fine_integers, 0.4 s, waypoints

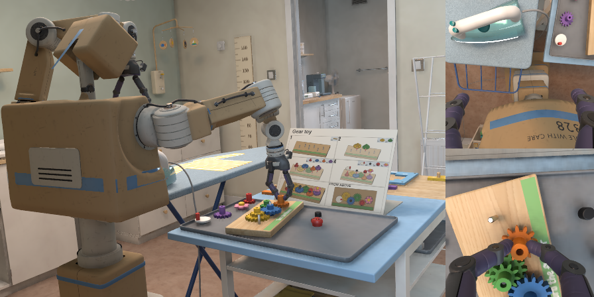R 522 -341 71, 12 -3 -99, -22 -97 0, 14, tips 0 -16 145, 0 15 146. L 276 69 413, 0 0 -100, 0 -100 0, 126, tips 0 75 146, 0 -74 147. Base. Camera -915 -992 489, 85 51 -15, 51 -86 -7
52228,-34061,7104,31012,-3491,1903,1409,0,-1572,14530,0,1497,14575,27574,6921,41295,-31392,-7,-38,12610,0,7456,14601,0,-7403,14656,0,0,0

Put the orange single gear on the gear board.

52266,-34096,6350,31011,-3493,1914,0,0,-1272,14430,0,1097,14425,27583,6924,41298,-31381,-6,-55,12610,0,7456,14601,0,-7403,14656,22,15,2
